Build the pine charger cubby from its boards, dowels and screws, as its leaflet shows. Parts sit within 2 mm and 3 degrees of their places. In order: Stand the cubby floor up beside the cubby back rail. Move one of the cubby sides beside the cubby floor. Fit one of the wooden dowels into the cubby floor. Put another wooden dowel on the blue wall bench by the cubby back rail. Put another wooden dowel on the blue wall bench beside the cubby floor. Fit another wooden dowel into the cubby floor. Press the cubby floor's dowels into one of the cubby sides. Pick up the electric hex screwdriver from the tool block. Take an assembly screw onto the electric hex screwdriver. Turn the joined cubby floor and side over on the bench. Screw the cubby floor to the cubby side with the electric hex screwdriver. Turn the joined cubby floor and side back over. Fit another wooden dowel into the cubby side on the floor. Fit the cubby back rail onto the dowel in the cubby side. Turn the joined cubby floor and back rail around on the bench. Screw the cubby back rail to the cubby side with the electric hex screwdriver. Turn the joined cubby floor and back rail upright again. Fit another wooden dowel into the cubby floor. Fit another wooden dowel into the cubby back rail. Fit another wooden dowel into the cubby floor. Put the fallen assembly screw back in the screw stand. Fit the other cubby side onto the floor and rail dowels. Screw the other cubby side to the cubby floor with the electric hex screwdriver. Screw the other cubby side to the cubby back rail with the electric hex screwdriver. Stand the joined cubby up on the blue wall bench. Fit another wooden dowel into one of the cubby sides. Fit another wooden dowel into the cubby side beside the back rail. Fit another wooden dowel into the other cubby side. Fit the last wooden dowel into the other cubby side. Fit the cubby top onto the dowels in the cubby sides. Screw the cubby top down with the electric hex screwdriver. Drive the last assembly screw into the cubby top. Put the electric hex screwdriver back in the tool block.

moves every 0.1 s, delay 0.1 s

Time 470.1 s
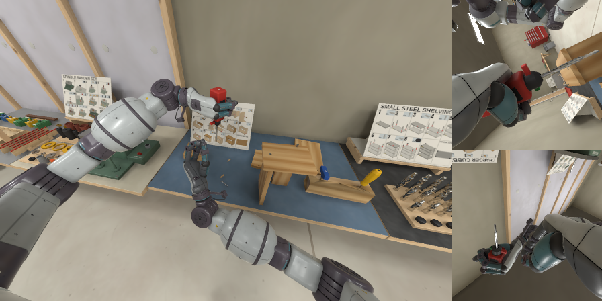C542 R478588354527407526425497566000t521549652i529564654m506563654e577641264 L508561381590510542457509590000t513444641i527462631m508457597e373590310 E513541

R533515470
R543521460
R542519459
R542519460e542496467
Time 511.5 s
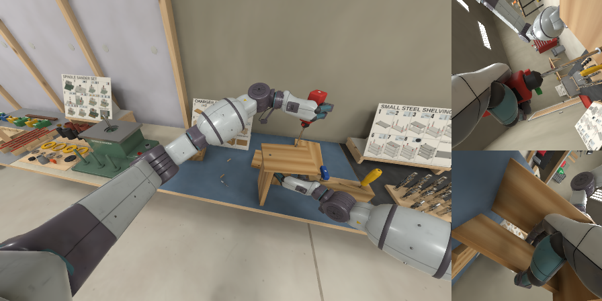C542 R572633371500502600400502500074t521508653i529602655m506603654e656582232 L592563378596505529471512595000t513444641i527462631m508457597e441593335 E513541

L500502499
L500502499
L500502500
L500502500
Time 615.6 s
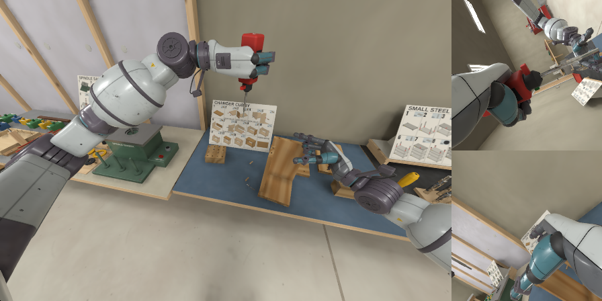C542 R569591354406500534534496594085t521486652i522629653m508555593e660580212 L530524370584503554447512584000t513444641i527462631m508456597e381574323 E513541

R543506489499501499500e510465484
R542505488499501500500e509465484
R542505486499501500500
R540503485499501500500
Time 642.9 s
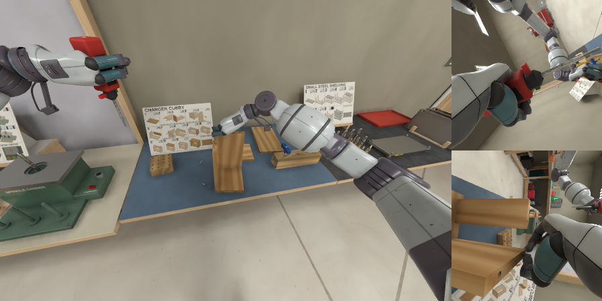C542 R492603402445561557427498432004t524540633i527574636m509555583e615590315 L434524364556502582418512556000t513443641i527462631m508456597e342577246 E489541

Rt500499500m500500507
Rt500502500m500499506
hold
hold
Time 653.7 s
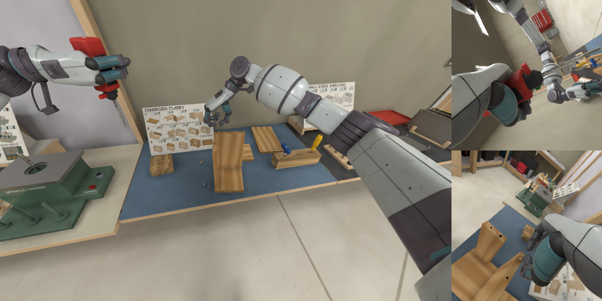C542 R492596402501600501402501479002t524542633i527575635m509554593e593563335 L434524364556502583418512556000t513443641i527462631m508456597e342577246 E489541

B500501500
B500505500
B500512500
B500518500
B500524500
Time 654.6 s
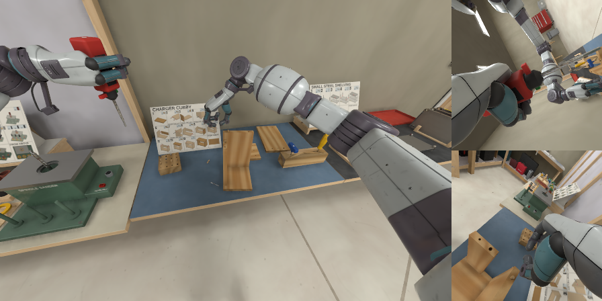C542 R492596402501600501402501479002t524542633i527575635m509554593e593563335 L434524364556502583418512556000t513443641i527462631m508456597e342577246 E489541

B500538500
B500538501
B500536501
B500533500
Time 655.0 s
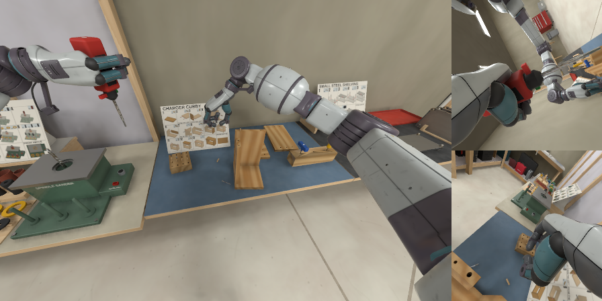C542 R492597402501600501402502479002t524542633i527575635m509554593e593563335 L434525364556502583418512556000t513443641i527462631m508456597e342577246 E489541

B500530500
B501526500
B501520500
B500514500
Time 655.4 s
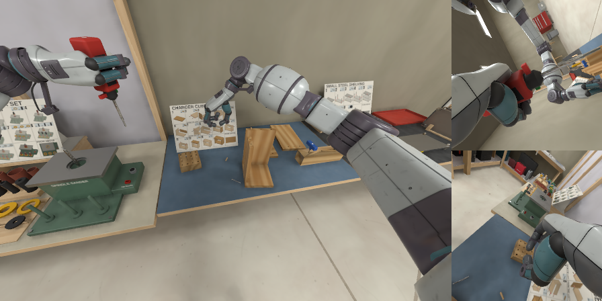C542 R492596403501600501402502479002t524542633i527575635m509554593e593563335 L434524364556502582418512556000t513443641i527462631m508456597e343577246 E489541

B500508500
hold
hold
hold
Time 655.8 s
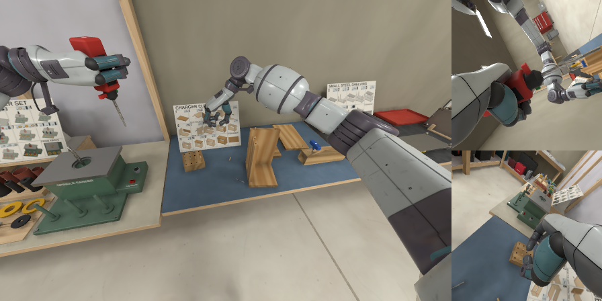C542 R492596403502600501402502479002t524542633i527575635m509554593e593563335 L434524364557502582418512556000t513443641i527462631m508456597e343577246 E489541

hold
hold
hold
hold
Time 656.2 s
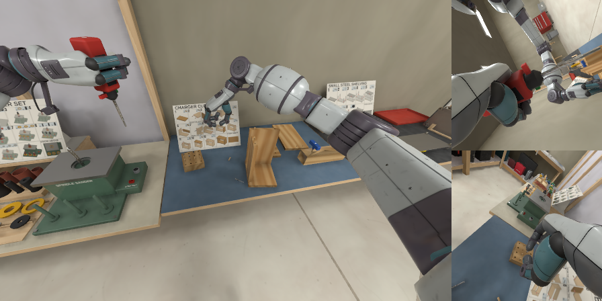C542 R492597403501600501402501479002t524542633i527575635m509554593e593563335 L434525364556502583418512556000t513443641i527462631m508456597e342577246 E489541

hold
hold
R501506501500493497500t500497500i499503500
R501512502500486493500
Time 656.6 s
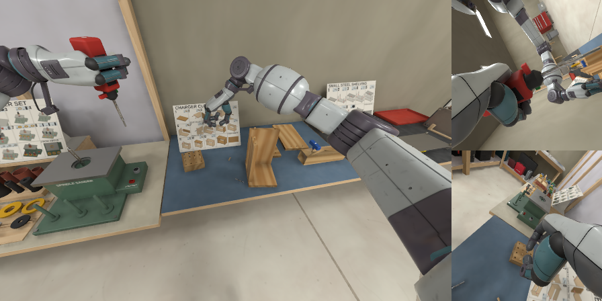C542 R492597403501600501402501479002t524542633i527575635m509554593e593563335 L434524364556502582418512556000t513443641i527462631m508456597e342577246 E489541

R500516503499483491500
R500516503499483491500
R501516503500482491500
R502515503500482491500
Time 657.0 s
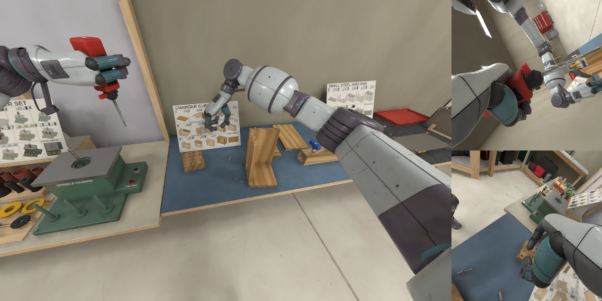C542 R493602403511599502409510459007t524539633i526578636m509554593e583562338 L434525364556502583418512556000t513443641i527462631m508456597e342577246 E489541

R501515502500482491500
R501515502500483490500
R501516502500483490500e473492505
R501515502500483490500
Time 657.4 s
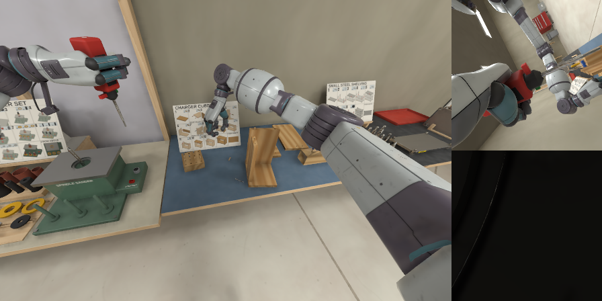C542 R495609405522597506424520438007t524539633i526578636m509554593e572560341 L434524364556502583418512556000t513443641i527462631m508456597e342577246 E489541

R501515502500482491500
R501516502500482491500
R502517502500483491500
R501516502500483491500
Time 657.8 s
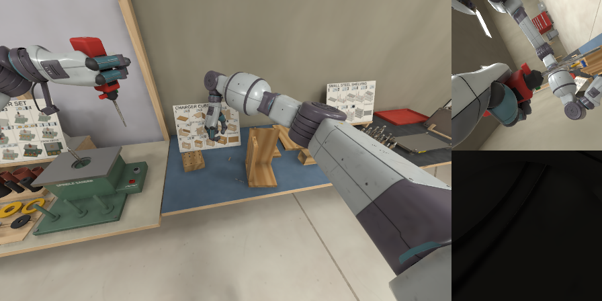C542 R496615406531594512445528421007t524539633i526578636m509554593e562559342 L434525364556502583418512556000t513443641i527462631m508456597e342577246 E489541

R501516502500483491500
R501516501500482490500e479493501
R502516501500482490500e481489501
R502515501500483491500e483492500
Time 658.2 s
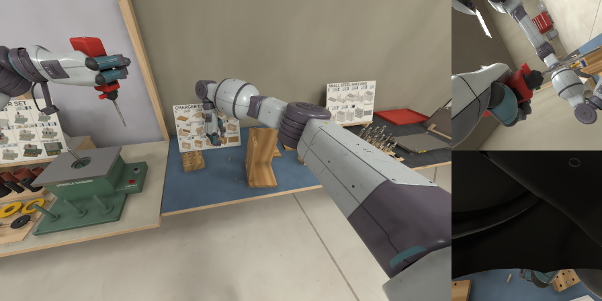C542 R497622407539590520470533410007t524539633i526578636m509554593e553558342 L434525364556502583418512556000t513443641i527462631m508456597e342577246 E489541

R502516501500483492500
R503516502500483491500
R503517501500483491500
R502517501500483491500
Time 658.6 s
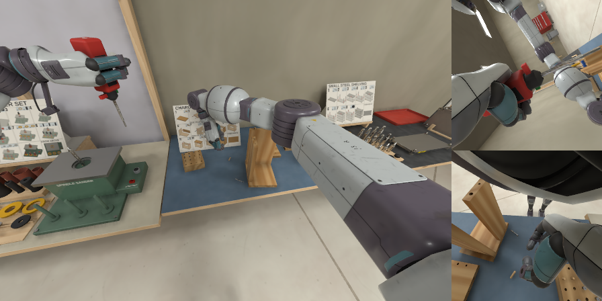C542 R498628408543585530497534406007t524539633i526578636m509554593e547557342 L434525364556502583418512556000t513443641i527462631m508456597e342577246 E489541

R502517501500482491500
R502516501500482491500
R503516501500483491500
R504516501500483492500
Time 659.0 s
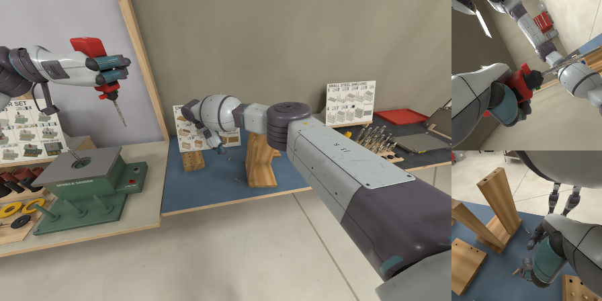C542 R499635409545580540525532409007t524539633i526578636m509554593e543559342 L434525364556502583418512556000t513443641i527462631m508456597e342577246 E489541

R503516501500483492500e497501500
R503516501500483491500e497500500
R503516501500483491500e497501500
R504517501499483491500
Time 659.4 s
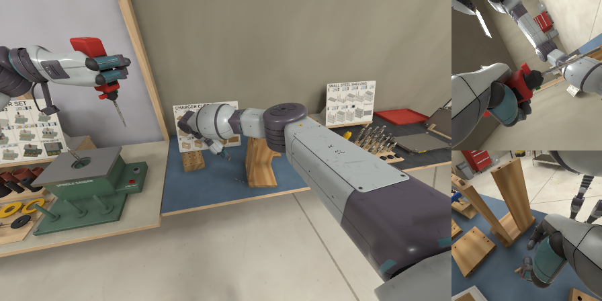C542 R501641410543575551550527418007t524539633i526578636m509554593e542560342 L434525364556502582418512556000t513443641i527462631m508456597e342577246 E489541

R504515502500483492500
R504516501500483492500
R504516501500483492500
R504516501500483492500
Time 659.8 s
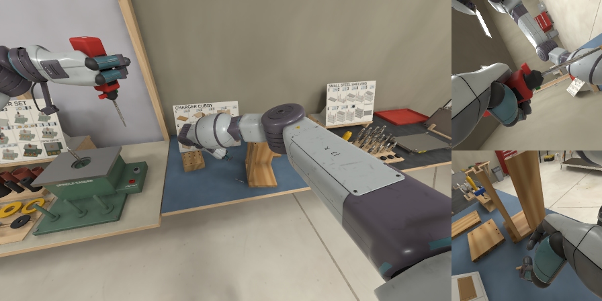C542 R502648412538570560572519433007t524539633i526578636m509554593e542561341 L434524364556502582418512556000t513443641i527462631m508456597e342577246 E489541

R504516501500483491500
R504516501500483491500
R504517501500482492500
R505517502500483492500
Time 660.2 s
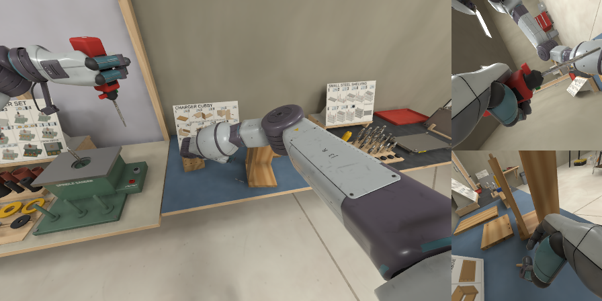C542 R503654412530566568588509453007t524539633i526578636m509554593e543562341 L434524364556502582418512556000t513443641i527462631m508456597e342577246 E489541

R504522502500487494500
R502524501500492496500
R501518500500496498500
hold
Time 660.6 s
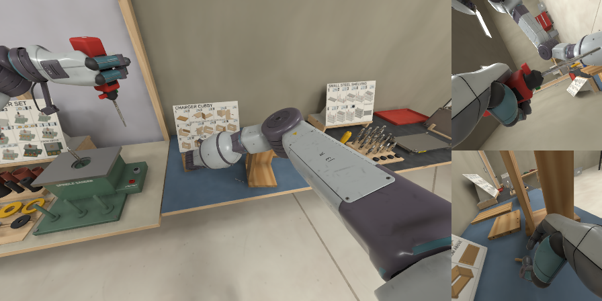C542 R504663413523565573595500470007t524539633i526578636m509554593e544566341 L434524364556502583418512556000t513443641i527462631m508456597e342577246 E489541

hold
hold
R504503507500501500500
R508507514500502500500
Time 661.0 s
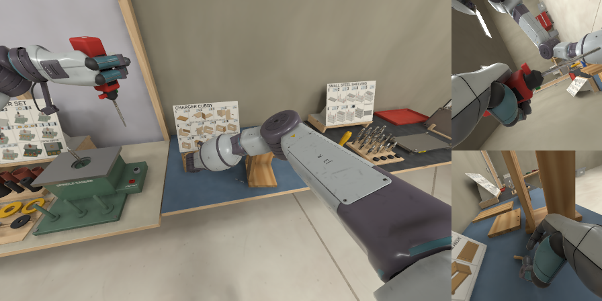C542 R505664413522564573596500471007t524539633i526578636m509554593e543566341 L434524364556502582418512556000t513443641i527462631m508456597e342577246 E489541

R510510517499503501500
R508510514
R505509509500501500500
R501510502
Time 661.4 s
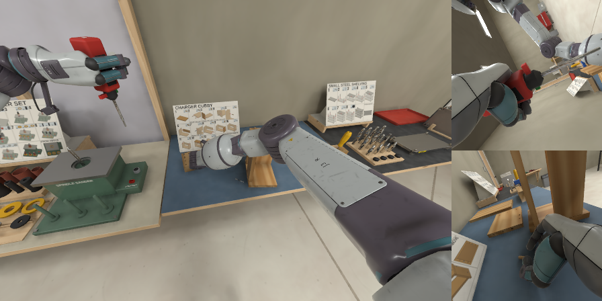C542 R508668419524565572595500468007t524539633i526578636m509554593e542570340 L434525364556503583418512556000t513443641i527462631m508456597e342577246 E489541

R500506500
hold
hold
hold
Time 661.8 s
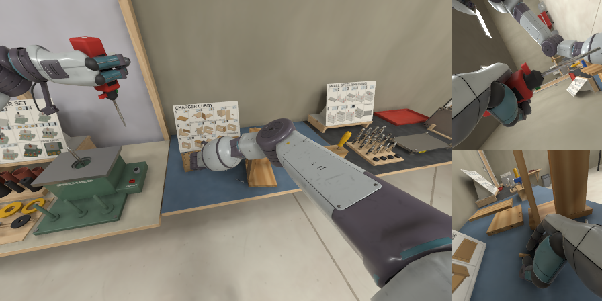C542 R509670420525565572595499468007t524539633i526578636m508554593e541572339 L434524364556502583418512556000t513443641i527462631m508456597e342577246 E489541

R501502500
R500504500
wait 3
R501502500m500500501
hold
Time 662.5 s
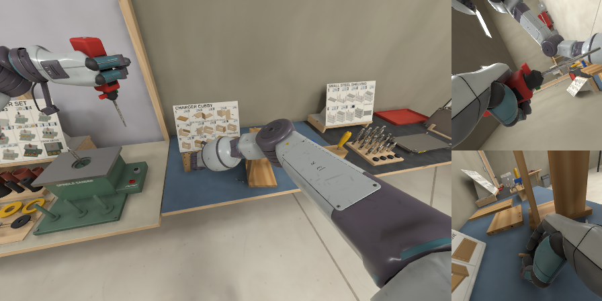C542 R508671420525565572595499468007t525539633i526578636m508554593e540572339 L434525364556502583418512556000t513443641i527462631m508456597e342577246 E489541

Rt499499501
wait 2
Rt499503500i500496500
Rt500505500i501495500
Ri501495500
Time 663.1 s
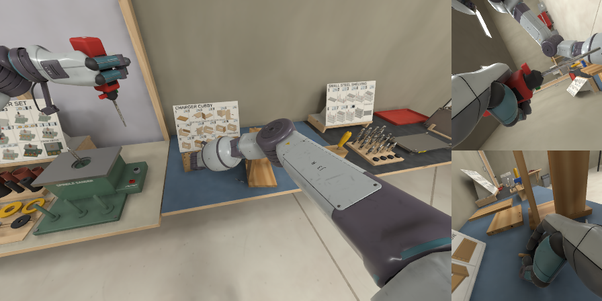C542 R509670420525565572595499468006t525539633i526577636m508554593e541572339 L434524364556502582418512556000t513443641i527462631m508456597e342577246 E489541

Ri501495500
Rt499503500i500495500
Ri500495500
Rt499503500i500495500
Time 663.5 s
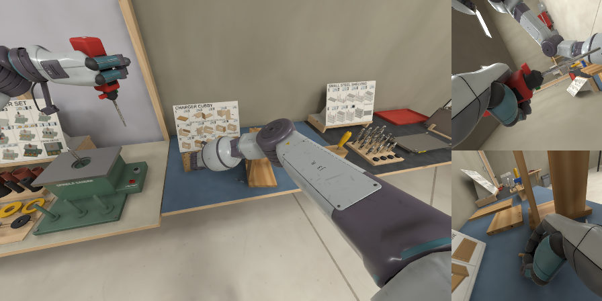C542 R509670420525565572595499468000t525544633i527571636m508554593e541572339 L434524364556502583418512556000t513443641i527462631m508456597e342577246 E489541

Rt499504500
Rt499504500i500497500
Rt500501499i501498498m500500499
R501502501t500502498i501495497m500500496
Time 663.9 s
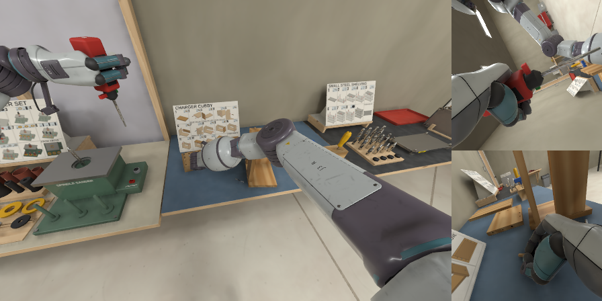C542 R508670420525565572595500468000t525546634i527568637m508554593e541572339 L434524364556502583418512556000t513443641i527462631m508456597e342577246 E489541

hold
Rt500504498m501500496
Rm501500496
hold
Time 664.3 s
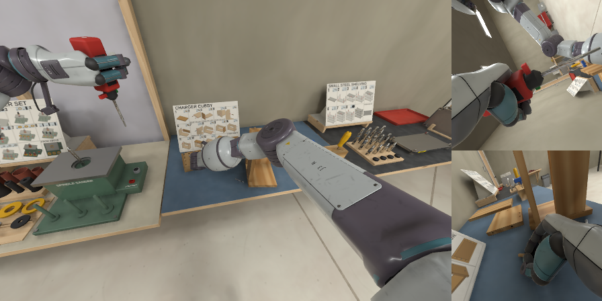C542 R509670420525565572595499468000t525545633i527567636m508555590e541572339 L434524364556502583418512556000t513443641i527462631m508456597e342577246 E489541

Rm500500496
hold
Rm500500496
hold
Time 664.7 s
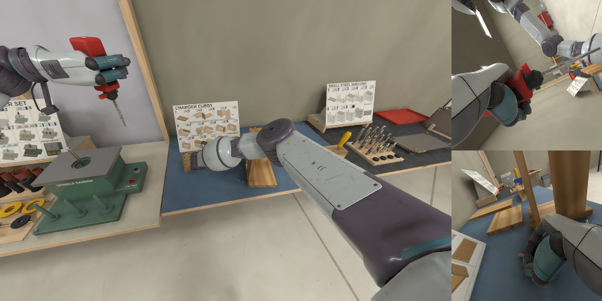C542 R509670420525565572595499468000t525545633i527567636m509555586e541572339 L434524364556502583418512556000t513443641i527462631m508456597e342577246 E489541

Rm500500496
hold
R500500500t500506497i501493496
R500497500t501509496i502491494m500500498
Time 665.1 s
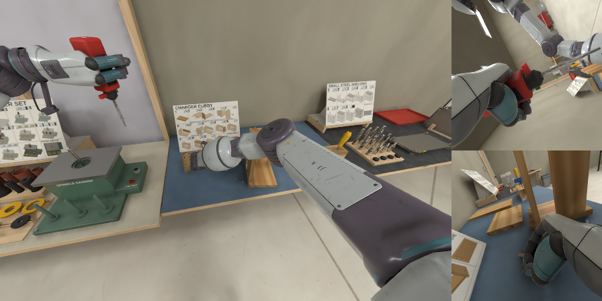C542 R509670420525565572595500468000t525545633i527567636m508555582e541572339 L434524364556502583418512556000t513443641i527462631m508456597e342577246 E489541

R500494500
R500492500t500506497i501493496m500500498
R500492500t500504498i501495497
R500492499
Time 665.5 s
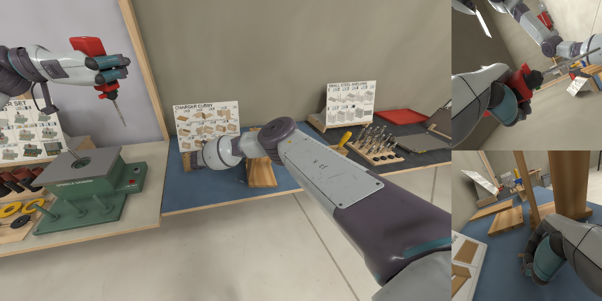C542 R509668420524565572595500468000t525545633i527567636m509555580e542571339 L434524364556502582418512556000t513443641i527462631m508456597e342577246 E489541

R500492500
R500493500
R500495500
R500497500
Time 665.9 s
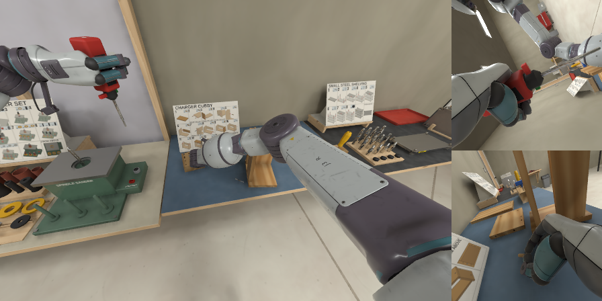C542 R509665420525565572595500468000t524545633i527567636m509555579e543569340 L434524364556502582418512556000t513443641i527462631m508456597e342577246 E489541

hold
hold
hold
R501480498499502503500
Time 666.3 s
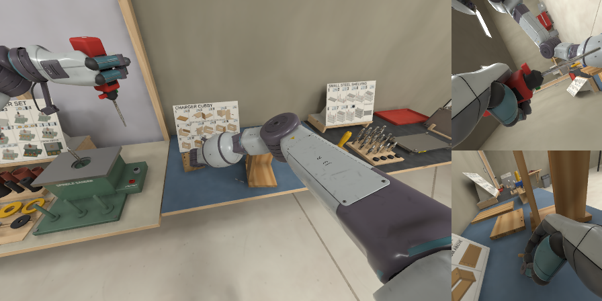C542 R509665420525565572595500468000t524545633i527567636m509555579e543568340 L434524364556502582418512556000t513443641i527462631m508456597e342577246 E489541

R503461496499505507500
R507448495498509511500
R509453492496511514500t500506498i501494497
R509452493495512515500t501506497i502493496e534470503
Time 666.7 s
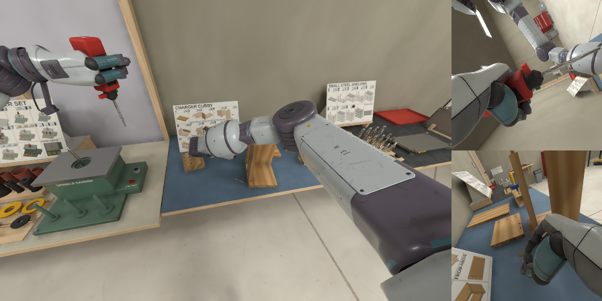C542 R510650418523569569591510460000t524545633i527567636m509555579e551560342 L434524364557502582418512556000t513443641i527462631m508456597e342577246 E489541

R509453493495512515500t501507497i502492496e531469502
R509453493496512515500t501508497i501491495e527462501
R509453493496512515500t501509496i501491494m500501499e527464499
R509452493495512515500e530469496
